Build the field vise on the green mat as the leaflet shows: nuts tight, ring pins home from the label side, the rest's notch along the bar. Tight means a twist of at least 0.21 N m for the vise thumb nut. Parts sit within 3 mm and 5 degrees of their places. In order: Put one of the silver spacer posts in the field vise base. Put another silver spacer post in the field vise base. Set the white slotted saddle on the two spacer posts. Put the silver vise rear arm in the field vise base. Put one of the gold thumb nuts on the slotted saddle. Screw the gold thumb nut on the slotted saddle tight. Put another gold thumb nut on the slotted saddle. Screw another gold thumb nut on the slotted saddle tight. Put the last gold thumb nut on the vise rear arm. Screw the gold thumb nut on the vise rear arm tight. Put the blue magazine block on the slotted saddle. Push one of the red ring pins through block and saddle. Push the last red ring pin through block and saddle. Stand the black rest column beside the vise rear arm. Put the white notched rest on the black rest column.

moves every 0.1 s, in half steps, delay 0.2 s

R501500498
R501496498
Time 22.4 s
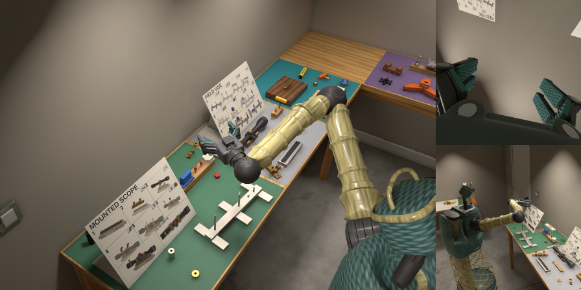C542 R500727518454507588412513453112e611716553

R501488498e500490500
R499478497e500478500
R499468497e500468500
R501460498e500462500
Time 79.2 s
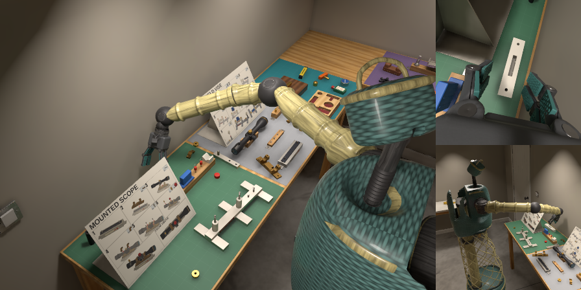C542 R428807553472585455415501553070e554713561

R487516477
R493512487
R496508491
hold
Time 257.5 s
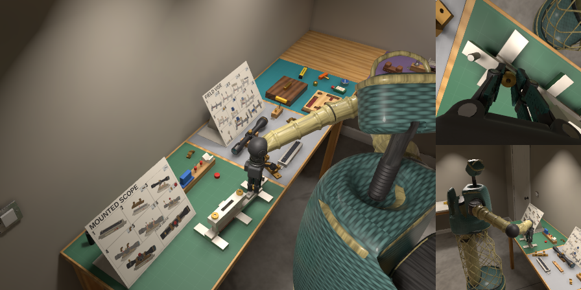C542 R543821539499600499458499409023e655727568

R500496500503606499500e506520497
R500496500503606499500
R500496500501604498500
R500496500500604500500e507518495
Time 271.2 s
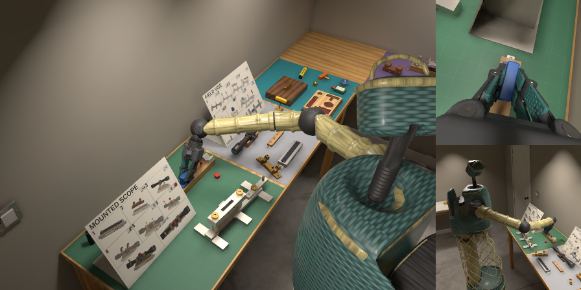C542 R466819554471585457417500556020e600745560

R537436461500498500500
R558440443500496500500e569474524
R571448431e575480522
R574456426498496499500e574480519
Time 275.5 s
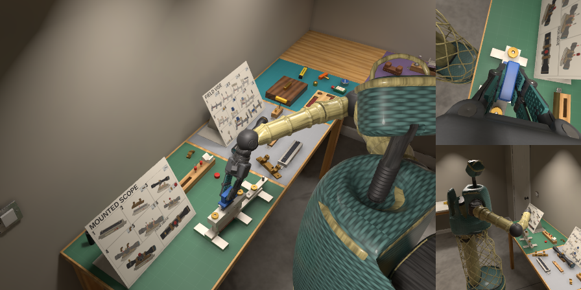C542 R513792503469586460423501563020e644730569

R500508500
R500510500
R500510500
R501508498
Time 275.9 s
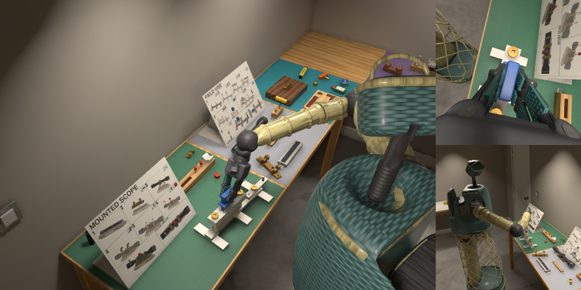C542 R513794503469586460423501563020e644731569

R501508498
R500512500
R500510500
R500510500
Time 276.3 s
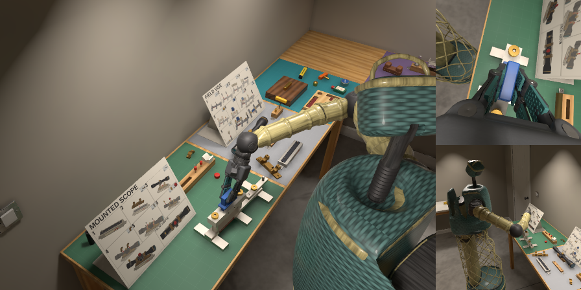C542 R513796503468586460423501563020e644732569

R500510500
R500508500
R500508500
R500510500
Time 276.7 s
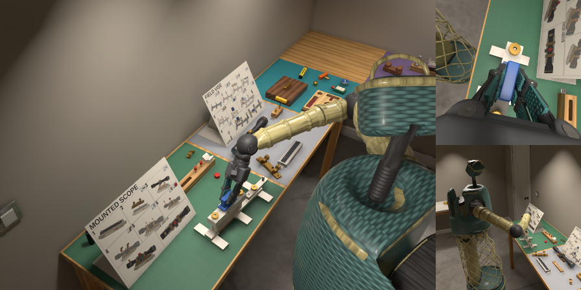C542 R513798503468586460423501563020e643733569

R500510500
R500506500
hold
hold
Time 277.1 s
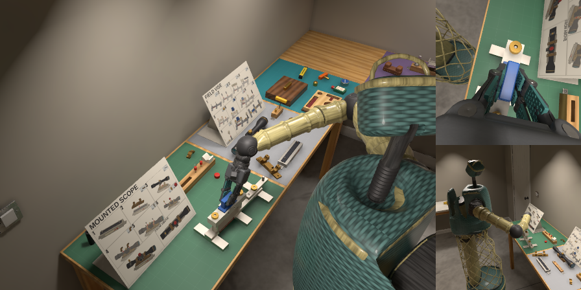C542 R513800503468586460423501563020e643733568

R500500500500500500500
hold
hold
hold
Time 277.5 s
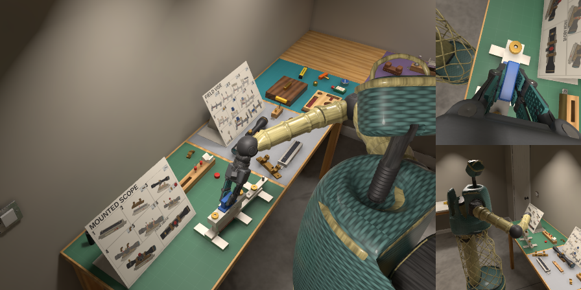C542 R513800503468586460423501564020e644734568

R498500499501500498522
hold
R498502499
hold
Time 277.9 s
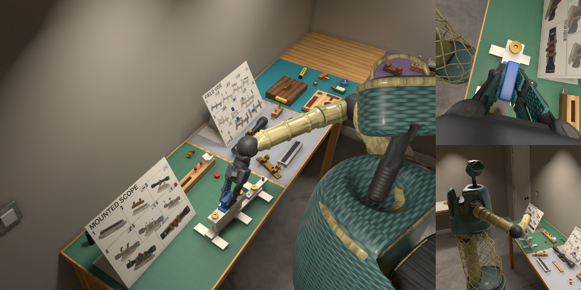C542 R513800503468586460423501564024e644734568

R501500498
hold
R502490501
R504470505
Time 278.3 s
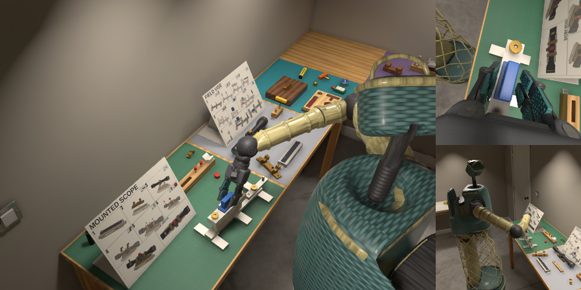C542 R513801503468586460423501564042e643734568

R505448512503498499500
R502430517506490501500
R494434524514476503492e488462505
R480464533526458503500e463470505
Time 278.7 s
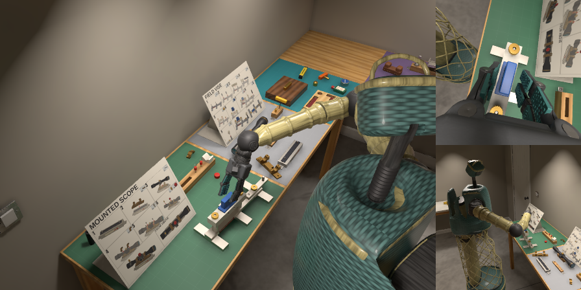C542 R514791506469587461421499561042e645727569

R470494538535442503500e439472504
R465506540539436503500e431472502
R466508543538434502500e430472499
R468508542537434499500e431470497
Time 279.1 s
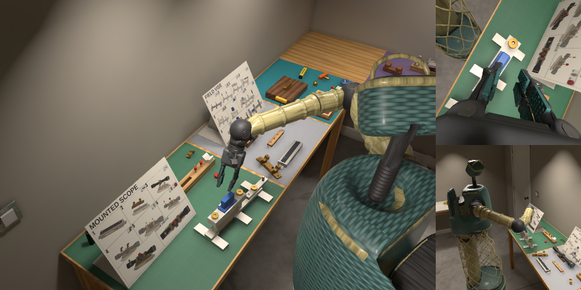C542 R509787514479594472404487525034e634721570

R468508542533434497500e437474495
R468510542531432494500e431472493
R466510543530430491500e432474491
R467510541529430488500e431478488
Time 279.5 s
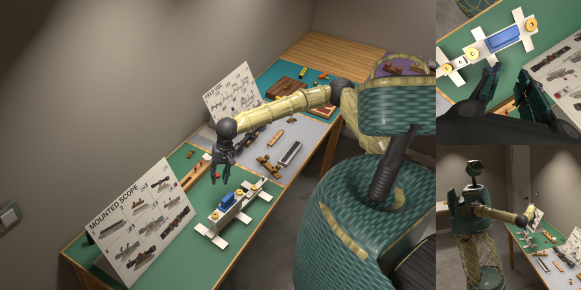C542 R502788523491599488404488473034e621715569

R467506544526432485500
R468512542524432481500
R466506543522430480500
R468508542519430476500
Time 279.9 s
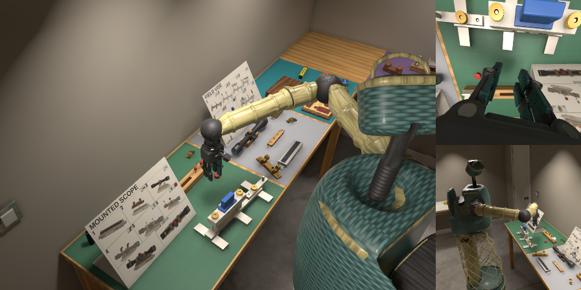C542 R496790531502600504426504433034e610711567

R468508542517432473500e431480476
R469508540516434470500e432488475
R467508541514434466500
R467508541511434463500
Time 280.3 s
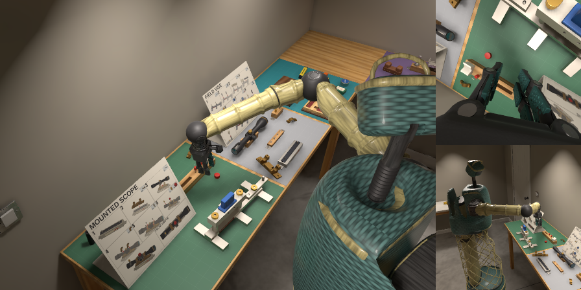C542 R489792542515596523477526406034e592705562

R467508541509436462500
R468508542507438461500
R468508542505438457500
R468508542502440454500
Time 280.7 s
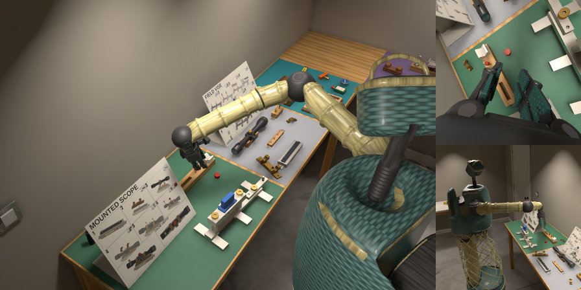C542 R482793551527588539530530410034e577702555

R467508541501442451500
R468510538501446451500e437508457
R473514533500454457500e447514463
R482526525501468469500
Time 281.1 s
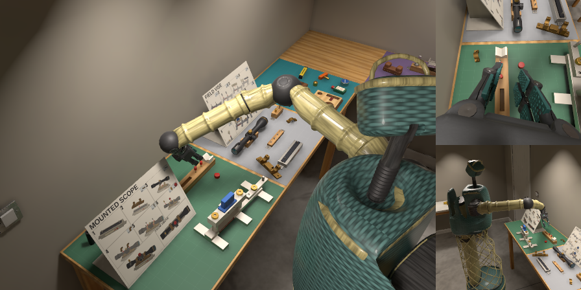C542 R475795560536577553573512432034e563701546

R489534517503482481500
R495536509
R497528501
R502518496
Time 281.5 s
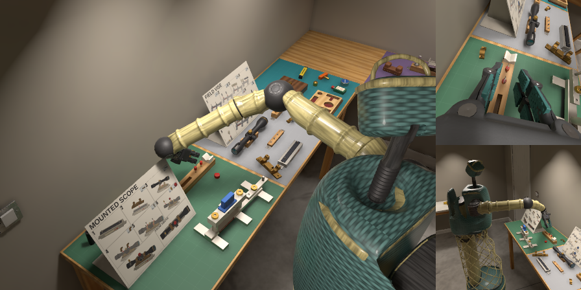C542 R472800564538572558584500446034e558705542

R502518496
R499518497
hold
R499514497
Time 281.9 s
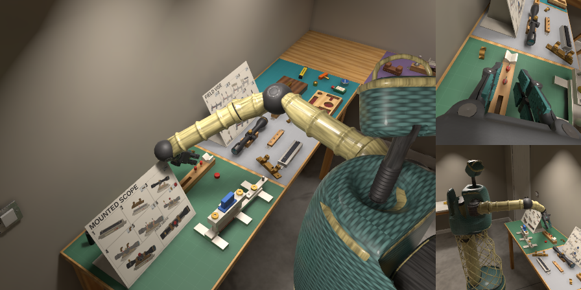C542 R473801564538571559584501445034e557706541

hold
hold
R500504500498510508500
R503496504497522519500
R508492511496538532500
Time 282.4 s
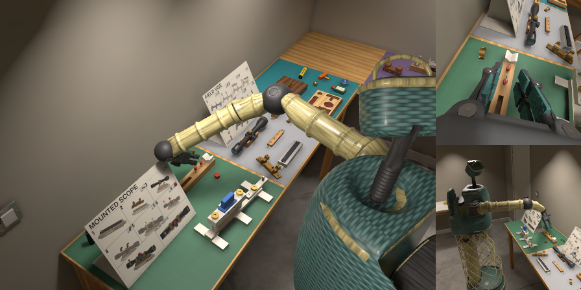C542 R473801564538571559583502444034e557706541

R510492515496550546500
R514496517494556549500
R512500516492558548500
R510504515490562544500
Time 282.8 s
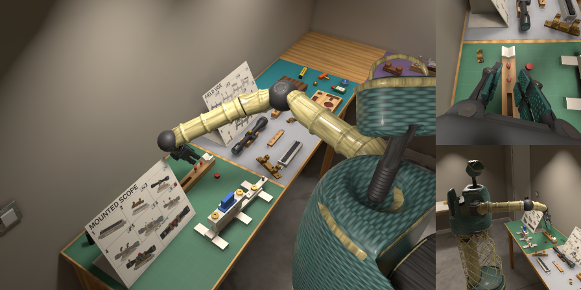C542 R474800566533582546560519422034e564706547

R509504516487564541500
R511502517486566538500
R512502516484568534500
R512502516481568531500e560534528
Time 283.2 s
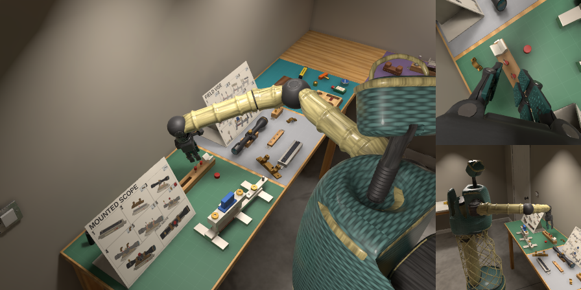C542 R476801569521594526511524404034e577709555

R510502515480568528500e559534525
R512504516478568524500e558534522
R510504515473570520500
R510502515472570514500
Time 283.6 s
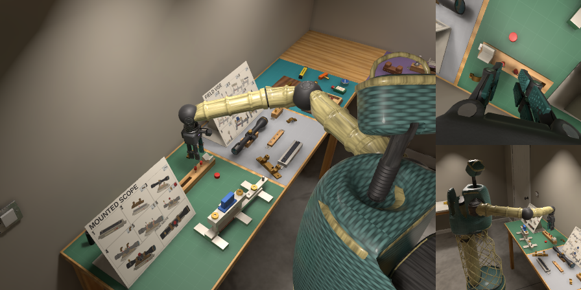C542 R478801573507600505458507410034e590715561

R510500515471568512500
R510502515468568508500
R512500516466568504500
R510502515462566500500
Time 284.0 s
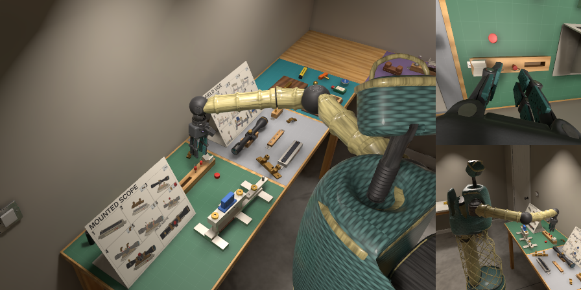C542 R480801576494598483419485444034e600722564

R509502516461564497500
R509502514458562493500
R509498512457562491500
R511500513457558488500e522540498
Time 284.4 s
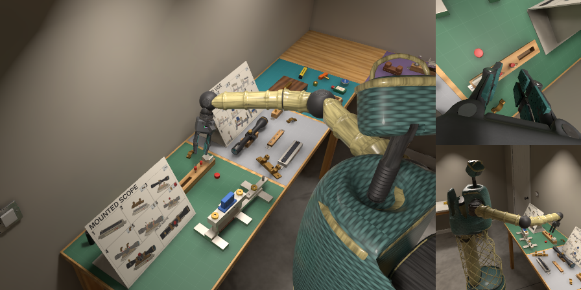C542 R483801580480590462403477495034e607728565

R510500515457554488500e517540498
R508504511463544489500
R505504507471532491500
R503510504480520494500
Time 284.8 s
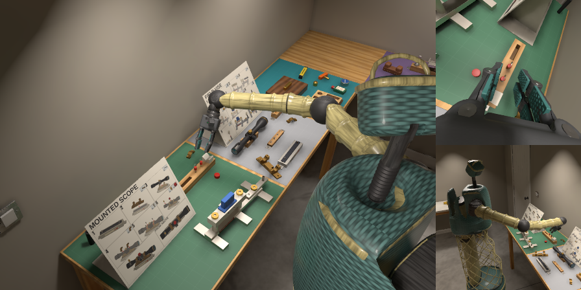C542 R485801583467576444410493544034e612737565

R502512501490512497500
R500512500496506498500
R500510500
R500506500
